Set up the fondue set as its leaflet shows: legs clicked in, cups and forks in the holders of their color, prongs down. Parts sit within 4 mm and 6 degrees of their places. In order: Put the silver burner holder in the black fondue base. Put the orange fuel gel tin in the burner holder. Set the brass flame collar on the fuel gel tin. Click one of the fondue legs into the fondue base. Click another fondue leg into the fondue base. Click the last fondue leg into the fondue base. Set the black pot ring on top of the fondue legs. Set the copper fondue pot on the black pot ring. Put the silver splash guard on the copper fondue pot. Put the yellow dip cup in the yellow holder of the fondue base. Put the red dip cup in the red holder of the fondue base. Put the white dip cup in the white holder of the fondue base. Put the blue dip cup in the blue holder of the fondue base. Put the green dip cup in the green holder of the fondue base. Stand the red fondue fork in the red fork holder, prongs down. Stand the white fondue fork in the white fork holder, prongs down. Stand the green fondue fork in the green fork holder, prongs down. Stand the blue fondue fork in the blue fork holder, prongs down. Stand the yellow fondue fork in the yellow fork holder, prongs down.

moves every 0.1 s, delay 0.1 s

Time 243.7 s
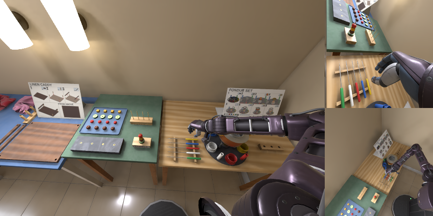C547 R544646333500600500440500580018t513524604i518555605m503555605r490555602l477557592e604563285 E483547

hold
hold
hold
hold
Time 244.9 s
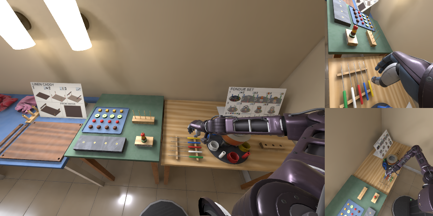C547 R544648333500600500442500581018t513524604i518555605m503555605r490555602l477557592e603564285 E483547

R508547509500518500500
R509552509500520500500
R509553509501520500500
R508552509501520500500
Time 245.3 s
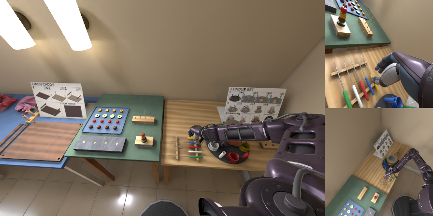C547 R546662336500600499457500590018t513524604i518555605m503555605r490555602l477557592e598574290 E483547

R508551508501519499500e477537506
R507544507500517499500e477532505
R505537506500514499500e479528503
R503527503501510500500e484522501
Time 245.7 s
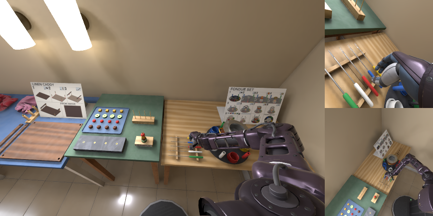C547 R550684339500600499484501599018t513524604i518555605m503555605r490555602l477557592e589588292 E483547

R501519501501507500500e489516500
R501509500
hold
hold
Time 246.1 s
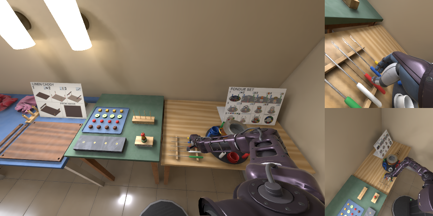C547 R551692340499600500494500600018t513524604i518555605m503555605r490555602l477557592e585594292 E483547

hold
R499513498500501499500
R499525497
R498528497
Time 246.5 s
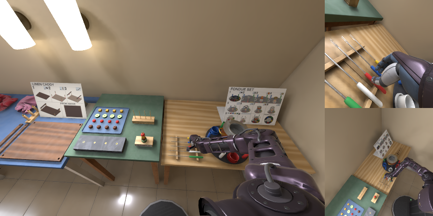C547 R552695340500600500495500600018t513524604i518555605m503555605r490555602l477557592e584595292 E483547

R499520498
R499510499
hold
hold
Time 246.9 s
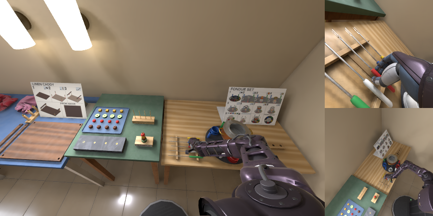C547 R552702340500600500496500600017t513524604i518555605m503553605r490555602l477557592e579602291 E483547

R499501500
Rm500502500
Rm500502501
hold
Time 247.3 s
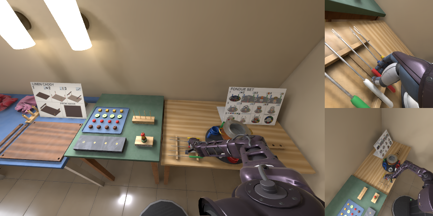C547 R551702340500600500496500600017t513524604i518555605m503554605r490555602l477557592e579602291 E483547

Rt500502500i500499500m500500501r500497500l500497500
Rt500505500i500496500m500495500r500495500l500495500
R500499502r500495500l500495500
R499499502500500501500t500505500i500496500m500494499r500495500l500494500
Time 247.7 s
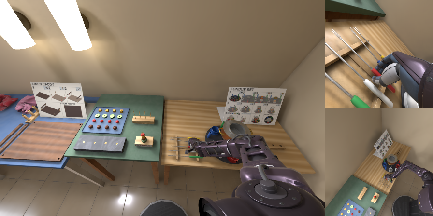C547 R552702340500600500496500600013t513527604i518553605m503552606r489552602l476554592e579602291 E483547

Rt500505500i500496500m500494500r500495500l500494500
Rt500499500i500501500r500495500l501494500
Rt500504498i500499499m500500499l501497500
Rt500507497i500497499m500500498
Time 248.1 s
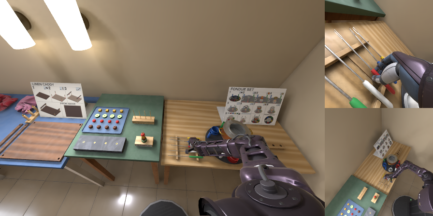C547 R551702341500600500496500600009t513528605i518551606m503548606r489547602l476548592e579602291 E483547

hold
Rm500498499r500498499l500499500
R500498499t500506499i500496499
R500492499
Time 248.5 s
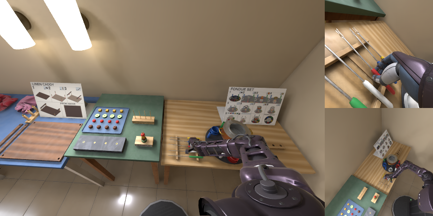C547 R551702340500600500496500600008t513529604i518551605m503549605r489546603l477546592e579602291 E483547

R500484500500500498500
R499474499500498493500
R502465497500496487500e513472512
R508459491500495482500e516468510
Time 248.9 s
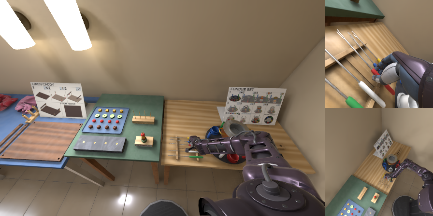C547 R552695340505600500494500600008t513529605i518551605m503549605r489545602l477545592e582598292 E483547

R515458487500495480500
R521461482500494479500
R526465479500494479500
R529469477500494479500
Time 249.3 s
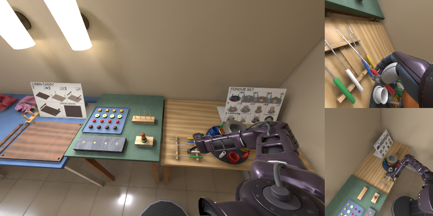C547 R559680335531595502487502599008t513529605i518551605m503549605r489545602l477545592e589587294 E483547

R531473477501494479500
R534476476502493479500
R536478475502493479500
R537480477503493479500
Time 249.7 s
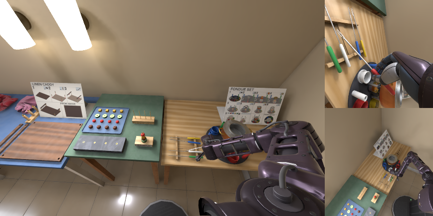C547 R572669326555583507480505598008t513529605i518551605m503549605r489545602l477545592e596581289 E483547

R538481479503493479500
R539481483503493480500
R540482486503493480500
R541483490504494481500e516494474
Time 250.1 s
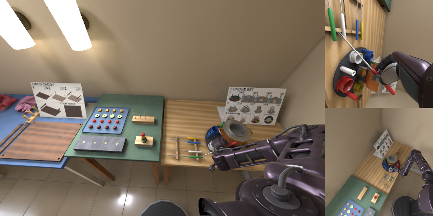C547 R588661319574566516473508596008t513529605i518551605m503549605r489545602l477545592e602576283 E483547

R541484493504494481500e516496470
R543484497505493481500e513494475
R544484500505492481500e509491484
R543485503506492481500
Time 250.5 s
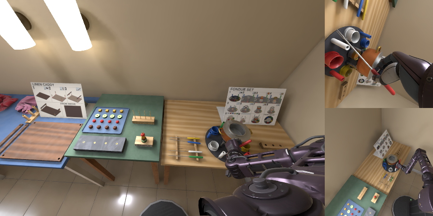C547 R605654317586544526466510594008t513529605i518551605m503549605r489545602l477545592e607574273 E483547

R543486505506492481500
R544488506506492481500
R544489506506493481500
R539491506506493484500
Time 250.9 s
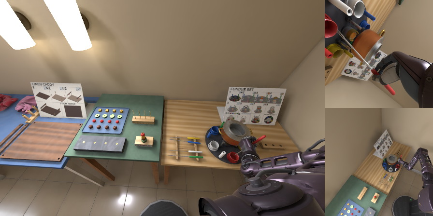C547 R620649319590522537460513591008t513529605i518551605m503549605r489545602l477545592e609571270 E483547

R533494505505494486500
R524499504503495490500
R515503502502497493500
R506502501t499506498i499495498m500499500
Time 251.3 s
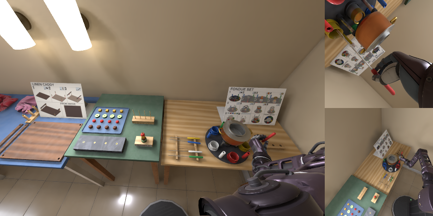C547 R635646321589501546455515588008t513529605i518551605m503549605r489545602l477545592e608573270 E483547

R501501500
hold
hold
hold
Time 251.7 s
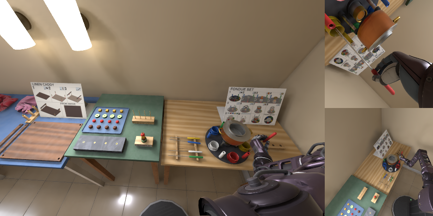C547 R636647322589499546455515588008t513528605i517550605m503548605r489545602l477545592e608575270 E483547

hold
hold
R498499501
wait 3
R499500499500500498500e500504497
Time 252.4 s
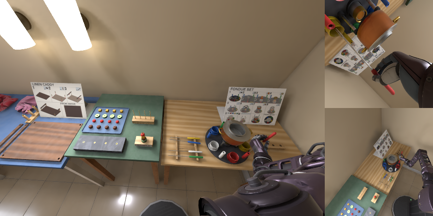C547 R636647322589500546455515588008t512528605i517550605m503548605r489545602l477545592e608575270 E483547

R499503499e500506495
R499507498e498510497
R499510499500500499500
R498508500
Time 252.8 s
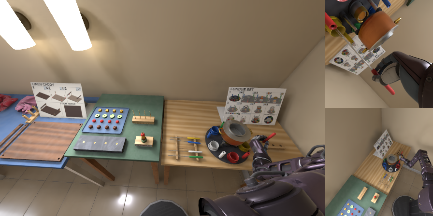C547 R636648321589498546455516588008t512528605i517550605m503548605r489545602l477545592e608577269 E483547

hold
hold
R499499500
hold
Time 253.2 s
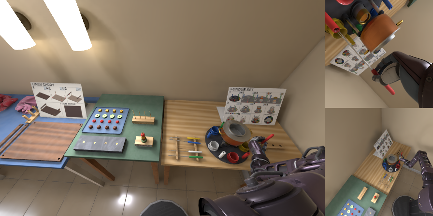C547 R636651321589497546455516588008t512528605i517550605m503548605r489545602l477545592e607580269 E483547

hold
R499512501
R498525502501500501500
R497535502e486539492
R498534502502500501500t499507498i500497499e484540488
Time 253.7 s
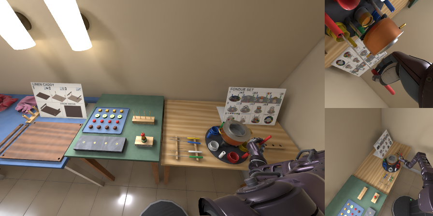C547 R636657322589498546455515588008t512528605i517550605m503548605r489545602l477545592e605584269 E483547

R499529500501500501500e485535487
R498520500
R498511499
R498504500
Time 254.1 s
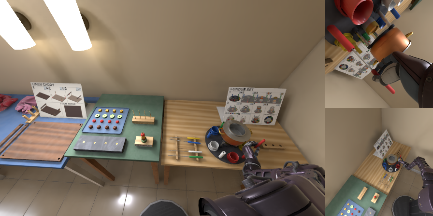C547 R635667322589498546455514588008t512528605i517550605m503549605r489546602l477545592e600597265 E483547

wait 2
Rt500503499i500499500r500499500
Rt501500500i500500501m500499500r500499500
Rt500498500i500502500m500502500r500502500l500502500
Rt500496500i500504500m500505500r500505500l500505500
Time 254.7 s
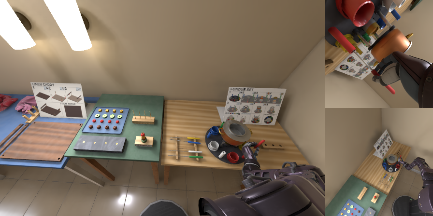C547 R635667322589498546455514588010t511527605i517550606m503549605r489546603l477545592e599598265 E483547

hold
Ri500502500m500505500r500507500l500506500
Rt501499500r500506500l500506500
Rt501500500l500506500
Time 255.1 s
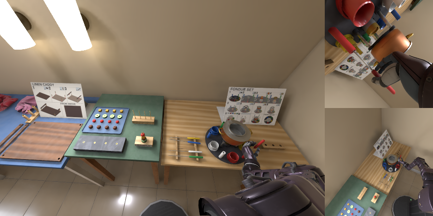C547 R635668322589498546455514588017t511524605i517554605m503553605r489551603l477550592e599598265 E483547

R494499497i500501500
R485500492e503500494
R477500489499501502500r501500500e506497491
R473499490498503506500e508492491
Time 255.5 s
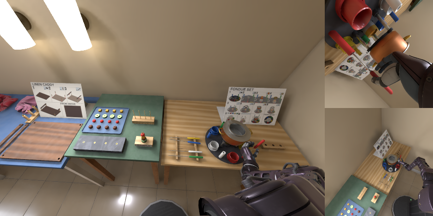C547 R633668321589498546455514588018t512524605i517554605m503555605r489556603l477556592e599598264 E483547

R470499493496505512500e509488493
R465500497494507516500e509487495
R462500501493507518500
R460501504493507518500
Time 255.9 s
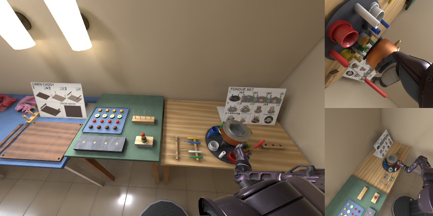C547 R622668318591513540458512590019t512524605i517555605m503555605r490555603l477556592e603594261 E483547

R460501506494507519500
R460502508494507519500
R462501509495507520500
R462502509495507520500
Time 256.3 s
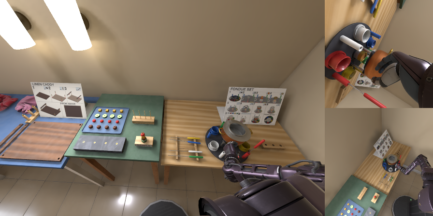C547 R605669320587541528465510593019t512524605i517555605m503555605r490555603l477556592e604591263 E483547

R462503509495507520500
R461504510495507520500
R462505509496507520500
R463506509496507520500
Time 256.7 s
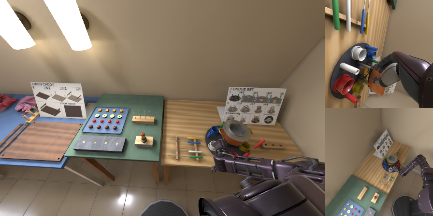C547 R592671323576562518471508595019t512524605i517555605m503555605r490555603l477556592e603592265 E483547

R463507509497507520500
R463507509497506520500
R464508508498506520500
R464509508498506521500
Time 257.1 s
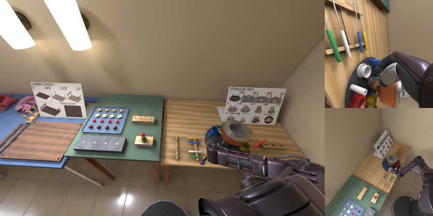C547 R578675326558581509479505598019t512524605i517555605m503555605r490555603l477556592e600596267 E483547

R465510508498506521500
R464512509498506521500
R466515508499506521500e488513504
R468518507499506521500
